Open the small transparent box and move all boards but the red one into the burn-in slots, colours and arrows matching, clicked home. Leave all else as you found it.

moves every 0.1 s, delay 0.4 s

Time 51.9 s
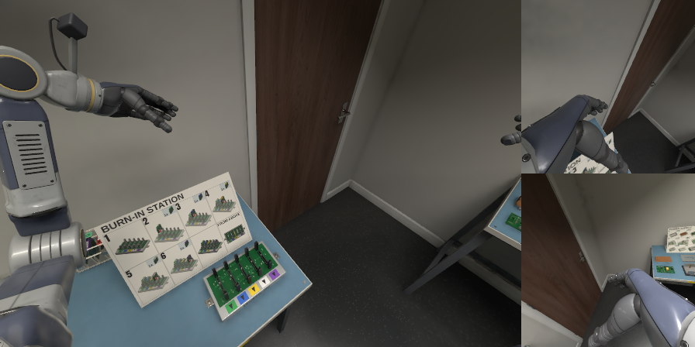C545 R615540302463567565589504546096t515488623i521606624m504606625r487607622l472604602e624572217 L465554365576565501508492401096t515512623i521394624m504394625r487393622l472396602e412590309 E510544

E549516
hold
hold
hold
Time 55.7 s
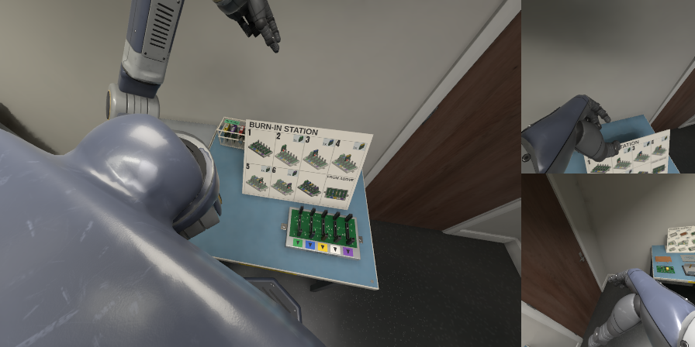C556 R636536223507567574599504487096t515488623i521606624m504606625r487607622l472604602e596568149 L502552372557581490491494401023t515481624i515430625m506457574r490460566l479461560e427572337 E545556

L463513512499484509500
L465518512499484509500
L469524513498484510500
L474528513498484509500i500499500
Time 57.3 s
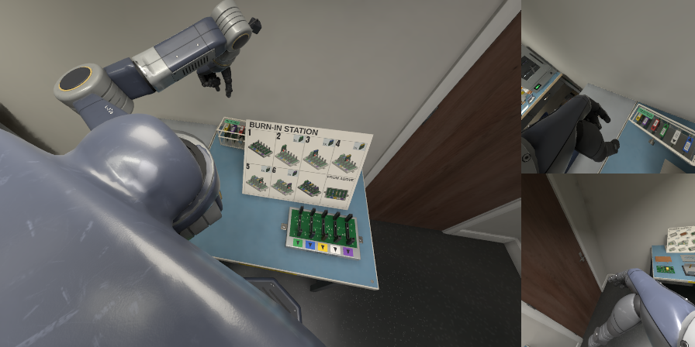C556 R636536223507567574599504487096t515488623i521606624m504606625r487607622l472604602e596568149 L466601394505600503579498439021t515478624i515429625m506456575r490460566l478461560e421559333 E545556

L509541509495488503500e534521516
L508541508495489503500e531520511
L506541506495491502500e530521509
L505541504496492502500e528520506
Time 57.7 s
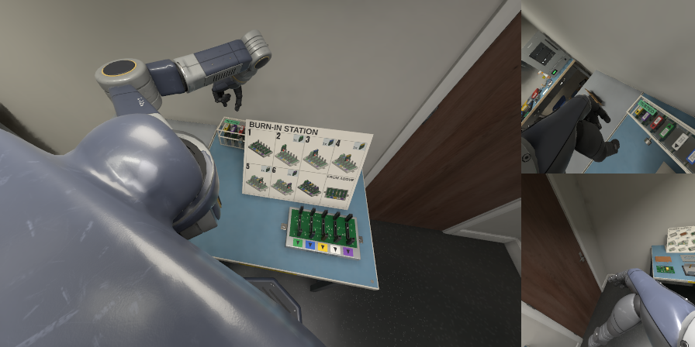C556 R636536223507567574599504487096t515488623i521606624m504606625r487607622l472604602e596568148 L470619399498600494590499456021t515478624i515429625m506456575r490460566l478461560e434564342 E545556

L503540501497493502500
L501535499498495501500
L500526498499497500500
L499517498
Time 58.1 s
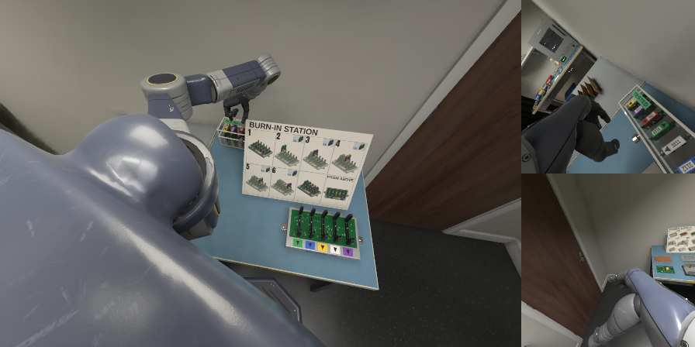C556 R636536223507567574599504487096t515488623i521606624m504606625r487607622l472604602e596568148 L473635401496599486595499469021t515478624i515429625m506456575r490460566l478461560e444571345 E545556

L499508498
hold
L499500499
hold
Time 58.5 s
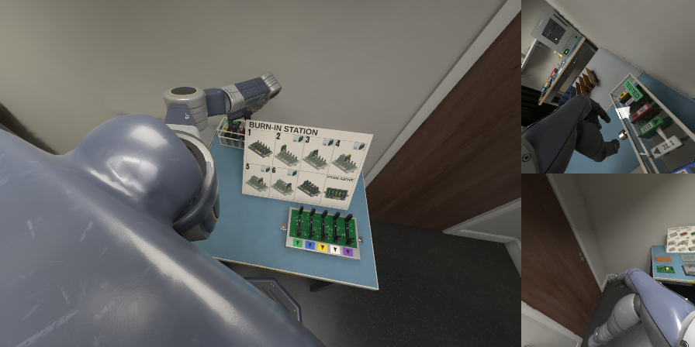C556 R636536223507567574599504487096t515488623i521606624m504606625r487607622l472604602e595568148 L474649401496598483597500475021t515478624i515429625m506456575r490460566l478461560e452579346 E545556

hold
hold
hold
hold
L499498499
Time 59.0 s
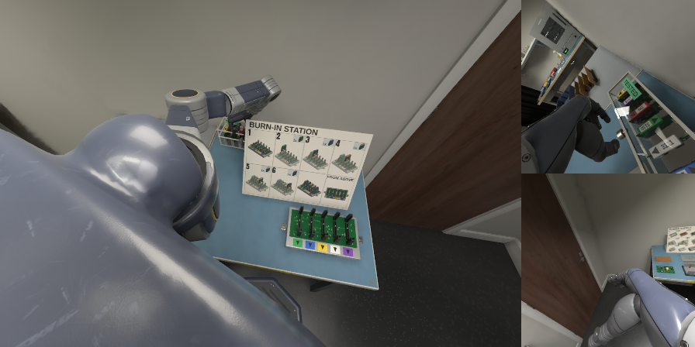C556 R636536223507567574599504487096t515488623i521606624m504606625r487607622l472604602e596568148 L474651401496598483597500475021t515478624i515429625m506456575r490460566l478461560e452580346 E545556

hold
L499499499
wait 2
L499507497t500499500i500502500
L500514496t501494499i501506499m500500498r500500499l501499499
L500517496t500499500i500502500m500500499r500500501l501500500
L499517496t501494499i501506499m500500499r500500499l500500499
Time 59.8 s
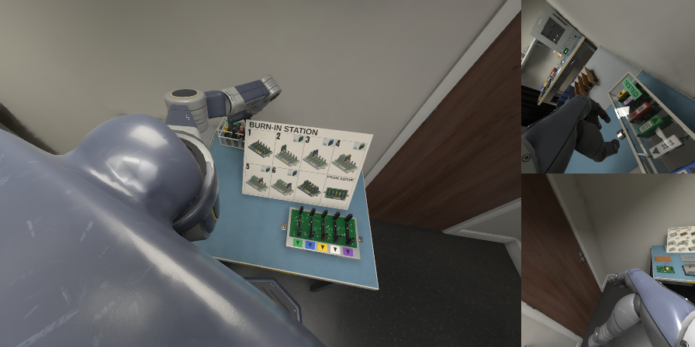C556 R636536223507567574599504487096t515488623i521606624m504606625r487607622l472604602e596568148 L474650401496598483597500475021t515478624i515429625m506456575r490460566l478461560e452580346 E545556

L499514496t500500501i500499501m500500501r500500501l500500501
L499509497t500497500i500503500r500500499l500499500
L499504498t499501501i499498501r500500501l500500501
Li499499500
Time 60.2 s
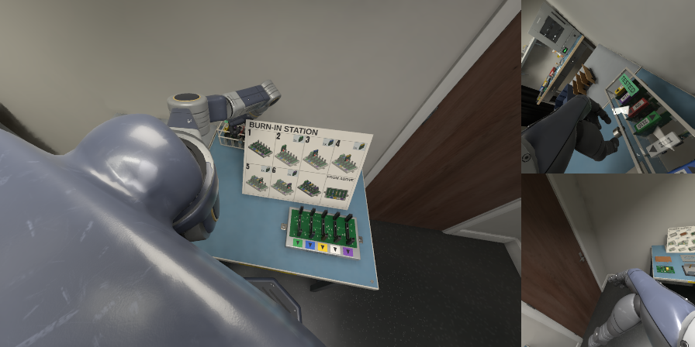C556 R636536223507567574599504487096t515488623i521606624m504606625r487607622l472604602e596568148 L474657400496598483597500475016t515475624i516432625m506457573r490460566l479461559e453584345 E545556

hold
L499500500t500495500i500506500
Lt500494500i500506500
Lt500494500i500506500
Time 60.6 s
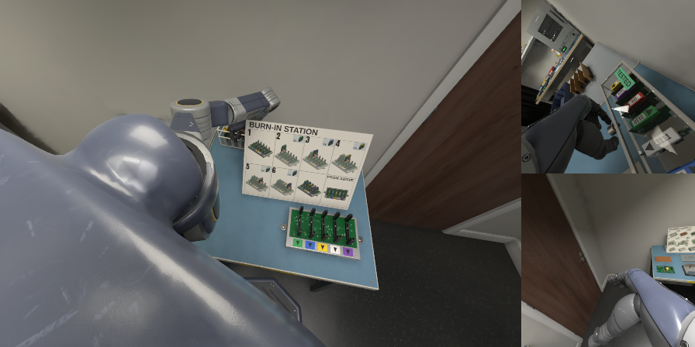C556 R636536223507567574599504487096t515488623i521606624m504606625r487607622l472604602e596568148 L474660399496598483597500475015t515474624i515432626m506457574r490460566l478461560e454585344 E545556

Lt500495500i501507500
Lt500498499i500503499
Lt501493498i501508498m500500499r500500499l501500499
Lt501488496i502512495m500500497r500500497l501500497
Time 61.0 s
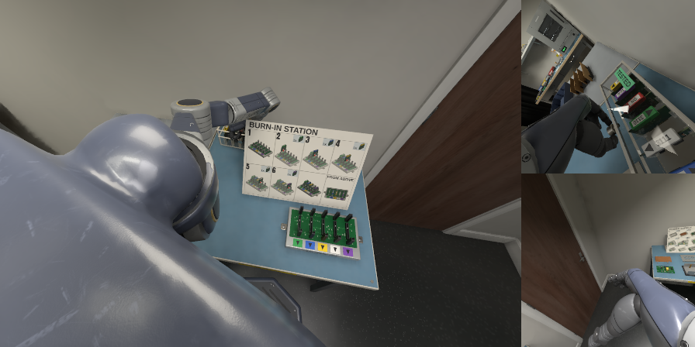C556 R636536223507567574599504487096t515488623i521606624m504606625r487607622l472604602e596568148 L474660399496598483597500475008t515470625i515437626m506457574r490460566l478461560e454586344 E545556

Lt502485495i503515495
Lm500500497r500500497
Lt501485495i502515495m500500497r500500497l501500497
Lt501485496m500500497r500500497
Lm500500497r500500497
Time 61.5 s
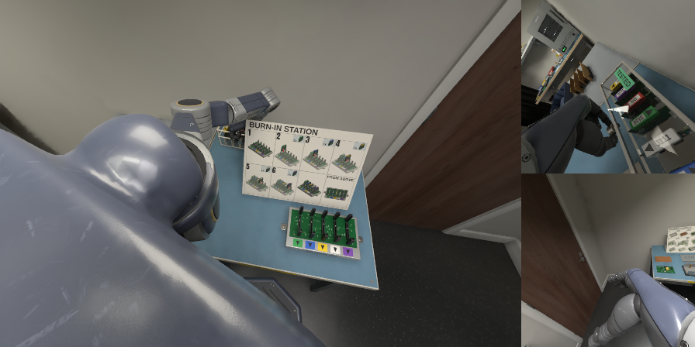C556 R636536223507567574599504487096t515488623i521606624m504606625r487607622l472604602e596568148 L474660399496598483597500475006t515469624i515439625m506456572r490460565l479461558e454586344 E545556

Lm500500497r500500497l500500498
hold
Lm500500497r500499497l500499498
L500495500501500500500e499494501
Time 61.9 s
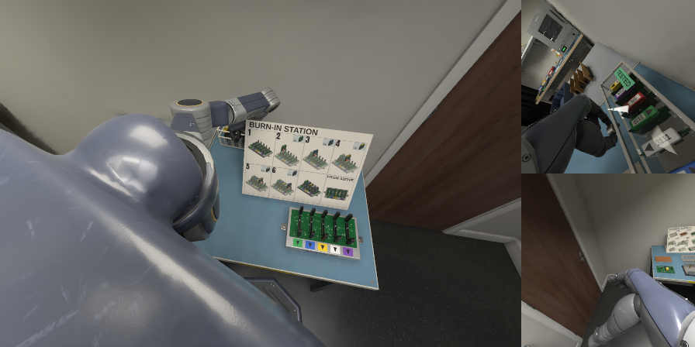C556 R636536223507567574599504487096t515488623i521606624m504606625r487607622l472604602e596568148 L474660399496598483597500475006t515468624i515439625m507456569r490460561l479461555e454586344 E545556

L500489500504500499500m500500497l500499498
L500482503508500498500
L501476506511500497500m500499498r499499499l500499499
L502471511513500496500
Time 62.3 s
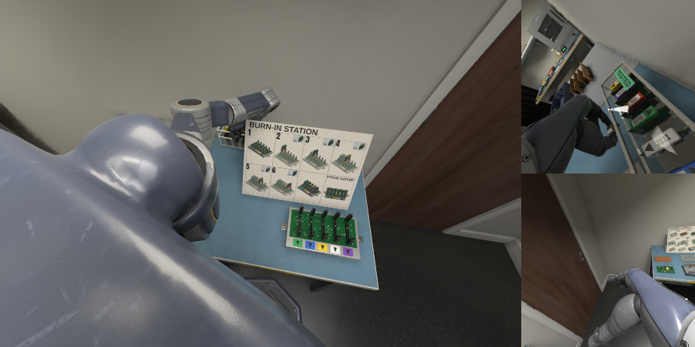C556 R636536223507567574599504487096t515488623i521606624m504606625r487607622l472604602e596568148 L474660399496599483597500475006t515468624i515439626m507456566r491460558l479460553e453585344 E545556

L503470515515500496500
L505472520516500496500r500498499l500499499e492487501
L506475523516500496500t502488496i502512496
L506480526516500496500t503490497i502511497
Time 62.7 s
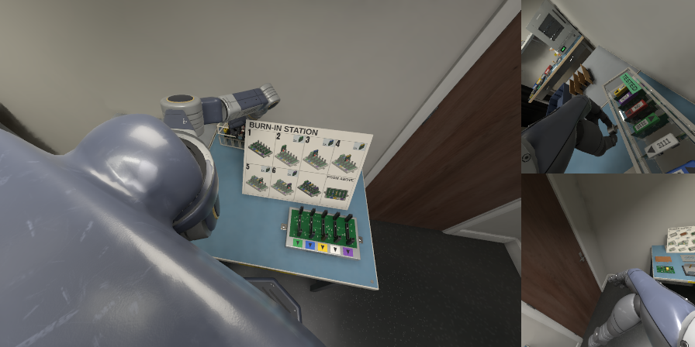C556 R636536223507567574599504487096t515488623i521606624m504606625r487607622l472604602e596568148 L474652402499600496597500475006t514468624i515439626m507456563r490459557l479459551e446581344 E545556

L507485528516500496500t502495498i501507498
L507490530516500495500t502494499m500500501r500500501l500500501
L507495530515500495500
L506499525513500497500e510502503
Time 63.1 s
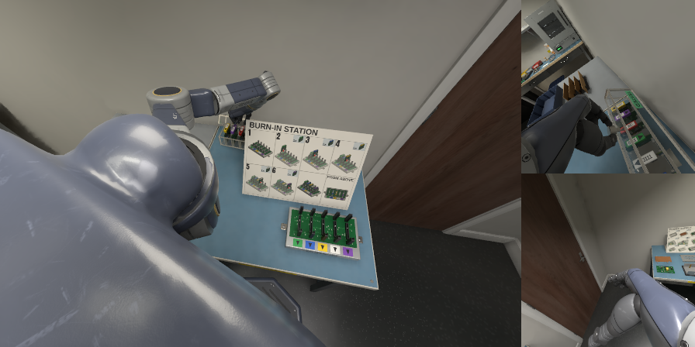C556 R636536223507567574599504487096t515488623i521606624m504606625r487607622l472604602e596568148 L477641412505598520597500475005t514467624i515439625m507455563r490457556l478458551e444577344 E545556

L505501519510500498500t501492498i501508498e508501502
L503502513508501498500t500490497i501509497e506502502
L502502509506500498500t500492498i501508498m500500499r500500499
L501501505503500499500t500494498i501507498m499500500
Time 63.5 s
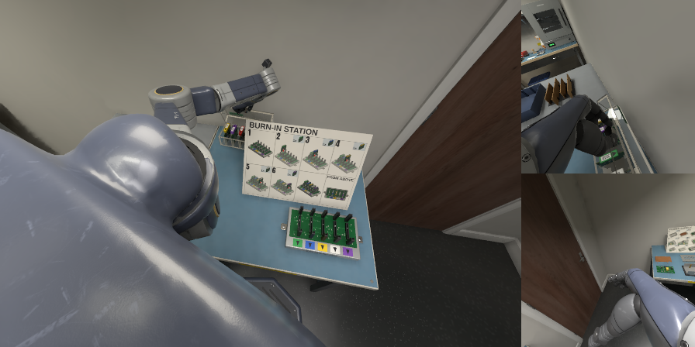C556 R636536223507567574599504487096t515488623i521606624m504606625r487607622l472604602e596568148 L481636426511590542597500475005t516468624i516440625m507455563r490457557l478458551e447577345 E545556

Li501506498m500500501r499500500
L499500499r500500501l501501501
hold
Lm500500501
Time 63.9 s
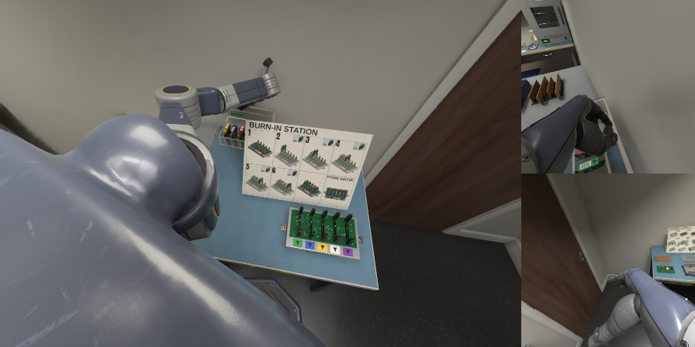C556 R636536223507567574599504487096t515488623i521606624m504606625r487607622l472604602e596568148 L482637432513585551597500475005t516467624i516440625m507455563r490457557l478458551e449578345 E545556

Lt500497499i501503499
L499499499t499500500i500500501m500500499l500499499
Lt500502500i500499500m500500499
Lt500503500i499497500
Lt500504500i499496499
Lt500506500i500493500m500500502r500501501l500501501
Lt499505500i500495500m500501505r499500503l500500503
Lt499503500m500501504r500502506l500501504
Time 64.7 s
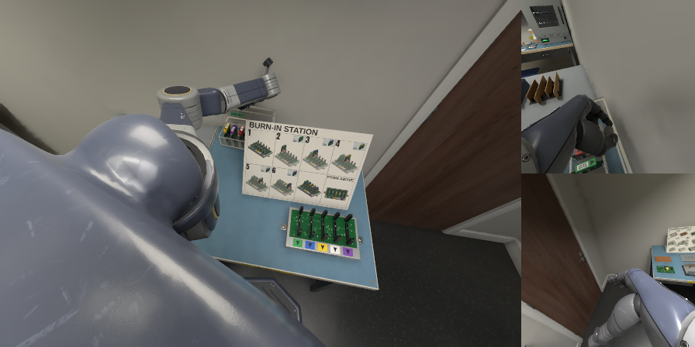C556 R636536223507567574599504487096t515488623i521606624m504606625r487607622l472604602e596568148 L482637433513585551597500475007t516469624i516439626m507455564r490457557l478458551e449578345 E545556

Lm499501507
Lm500500502r500500503l501503504
Lm500500502r500500502l501502503
Lm500500502r500500502l501501503
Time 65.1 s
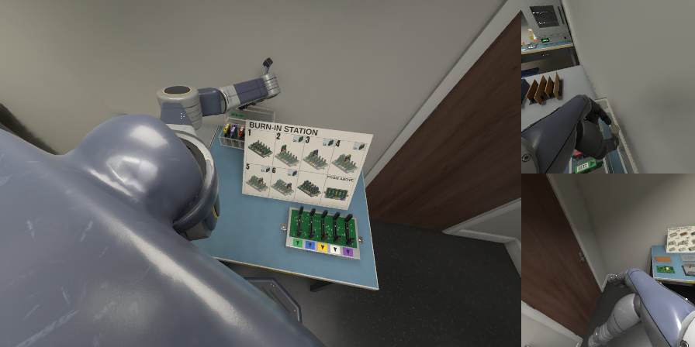C556 R636536223507567574599504487096t515488623i521606624m504606625r487607622l472604602e596568148 L482637433513585551597500475016t516475624i515432625m507456567r490458559l478459553e449578345 E545556

Lm500501503
Lm500500502r500500502
Lm500500502l500500501
hold
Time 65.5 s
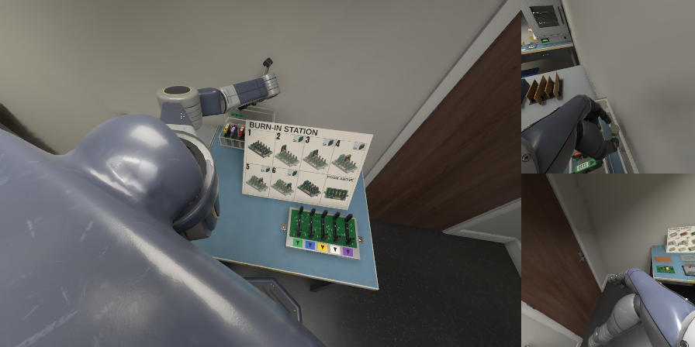C556 R636536223507567574599504487096t515488623i521606624m504606625r487607622l472604602e596568148 L482637433513585551597500475016t515476624i515432625m506457571r490459565l479461558e449578345 E545556

hold
L498491494t500495500i500505500m500499501r500501500
L497486487498500500500
L497493476489500503500
L500507468480500505500i500503499
L502520470475499507500t501493498i501507498m500500498r500499498l500500499
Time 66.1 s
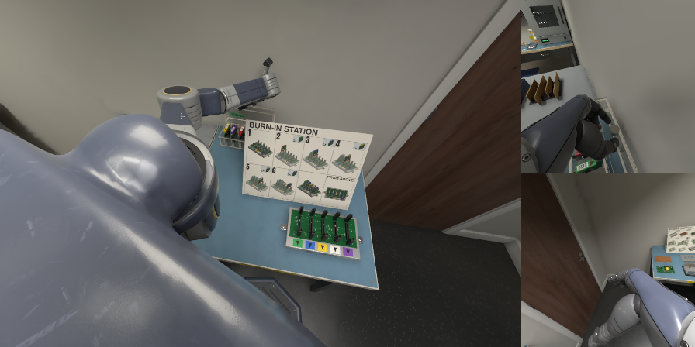C556 R636536223507567574599504487096t515488623i521606624m504606625r487607622l472604602e595568148 L482636432513585551597500475015t515475624i515432625m507457574r490459566l479461559e448578345 E545556

L502531475473499507500t500499500i500502500m499500500r500499500l501500500
L502535483477500505500t500494499i500506499m500500498r500500499l500500499e531508505
L501533491485500504500t500491498i501509498m500500497r500500497l501500497e530510503
L499524497493500502500t499502501i499497501m500500501r500500501l500500501e520509500
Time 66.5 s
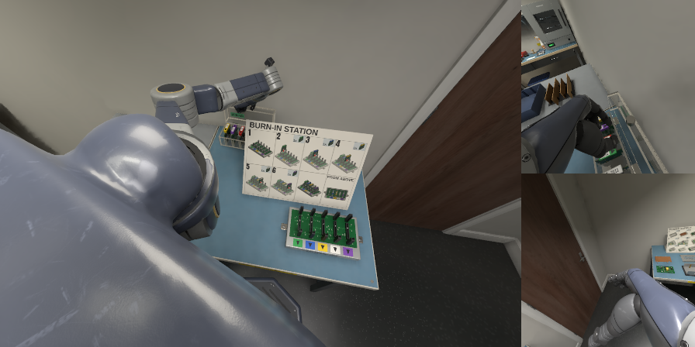C556 R636536223507566574599504487096t515488623i521606624m504606625r487607622l472604602e596568148 L482637421508594533597500475009t515471624i516437625m507456574r490460566l479461559e447576345 E545556

L499517498
L498508499m500500502r500500502l500500502
Lm500500501
hold
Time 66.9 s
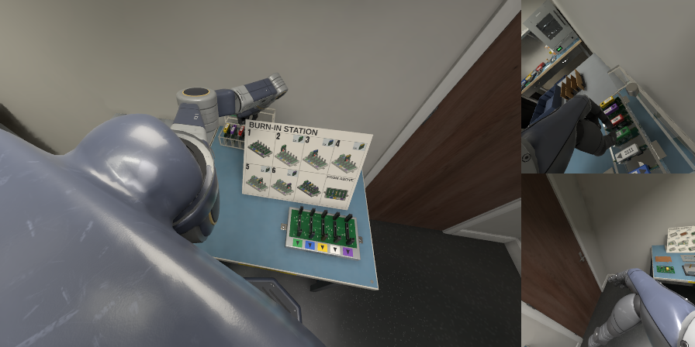C556 R636536223507567574599504487096t515488623i521606624m504606625r487607622l472604602e595568148 L482652414501600503597500476000t515462623i516445624m506456572r490460564l479461557e460581346 E545556

hold
hold
hold
L499505499
L499511499
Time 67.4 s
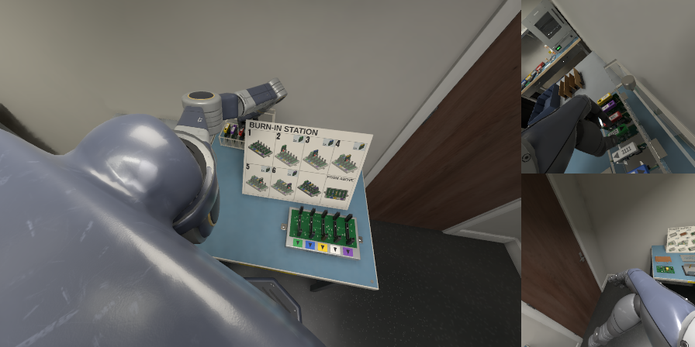C556 R636536223507567574599504487096t515488623i521606624m504606625r487607622l472604602e596568148 L482655414501600503597500476008t514470625i515438626m506456575r490460566l479461559e461582347 E545556

L500513499
L499510499
L500507499
L499504499
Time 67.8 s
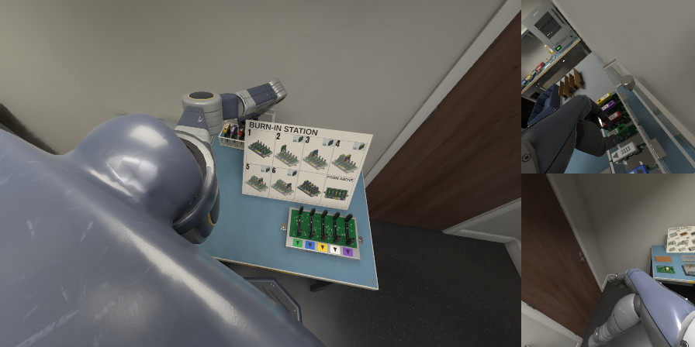C556 R636536223507567574599504487096t515488623i521606624m504606625r487607622l472604602e596568148 L482656414501600503597500476008t514470625i515438626m506456575r490460566l479461559e462583346 E545556

hold
hold
Lt501494500i501505500
Lt501493500i501506500
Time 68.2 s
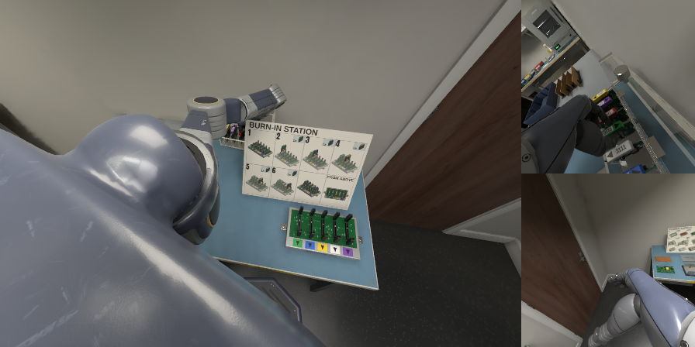C556 R636536223507567574599504487096t515488623i521606624m504606625r487607622l472604602e595568148 L482661414501600503597500476008t514470625i515438626m506456575r490460566l479461559e463585346 E545556

Li501506500
Lt500497499i500504499
L500500499t500493497i501509497m500500498r500500499l500500499
Lt501488496i502513495m500500497r500500497l500500497
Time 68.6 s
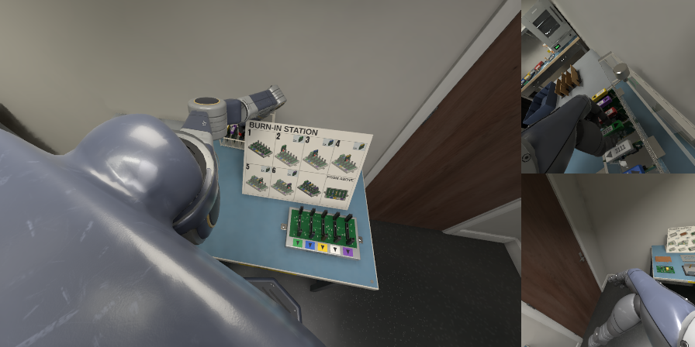C556 R636536223507567574599504487096t515488623i521606624m504606625r487607622l472604602e595568148 L482661414501600504597500476007t515469625i515438626m506456575r490460566l479461559e463585346 E545556

Lt501485495i502514495l501500497
Li502513495m500500497r500500497
Lm500500497r500500497l501499497
Lm500500497
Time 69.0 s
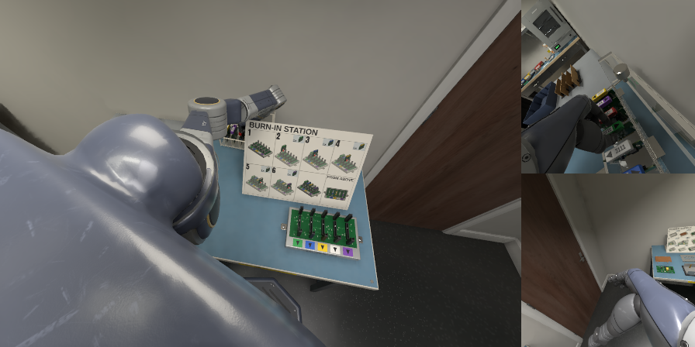C556 R636536223507567574599504487096t515488623i521606624m504606625r487607622l472604602e596568148 L482661414501600504597500476002t515466625i516442626m506456574r490460565l479461559e464585346 E545556

Lm500500497r500500497
L499498499m500500497r500500497l500500498
L499490499
L499481500m500500497r500499497l500500498
